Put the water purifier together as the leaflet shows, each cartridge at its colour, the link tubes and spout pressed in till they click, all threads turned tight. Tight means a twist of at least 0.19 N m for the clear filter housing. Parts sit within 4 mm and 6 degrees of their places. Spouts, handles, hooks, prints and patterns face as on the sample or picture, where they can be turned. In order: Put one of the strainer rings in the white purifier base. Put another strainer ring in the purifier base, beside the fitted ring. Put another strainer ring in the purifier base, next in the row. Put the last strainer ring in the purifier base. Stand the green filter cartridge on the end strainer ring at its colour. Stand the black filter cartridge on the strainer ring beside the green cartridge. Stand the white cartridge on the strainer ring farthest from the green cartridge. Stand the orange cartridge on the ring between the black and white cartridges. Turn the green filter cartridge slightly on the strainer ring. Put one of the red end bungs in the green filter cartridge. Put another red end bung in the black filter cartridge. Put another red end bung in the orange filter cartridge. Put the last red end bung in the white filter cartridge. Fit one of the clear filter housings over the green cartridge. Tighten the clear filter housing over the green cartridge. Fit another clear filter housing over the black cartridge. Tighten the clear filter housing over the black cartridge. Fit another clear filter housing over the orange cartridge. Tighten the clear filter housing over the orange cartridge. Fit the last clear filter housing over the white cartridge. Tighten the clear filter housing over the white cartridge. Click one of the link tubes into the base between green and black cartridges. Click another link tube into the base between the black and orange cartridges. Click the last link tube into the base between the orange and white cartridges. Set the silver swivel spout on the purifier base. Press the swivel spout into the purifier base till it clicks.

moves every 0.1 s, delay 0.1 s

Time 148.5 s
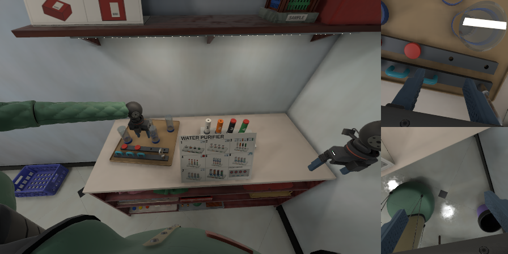C548 R634629308500600500599500488110e691558196 L420670382500600500600500493055e326568313 E507547

L460534498e492507486
L469539498e498509495
L481537499
L491531499501500500500
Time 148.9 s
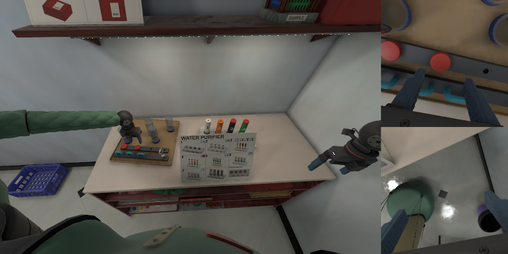C548 R634629308500600500599500488110e692558197 L406686382500600499600500493055e324570308 E507547

L498517499
L499504499
hold
hold
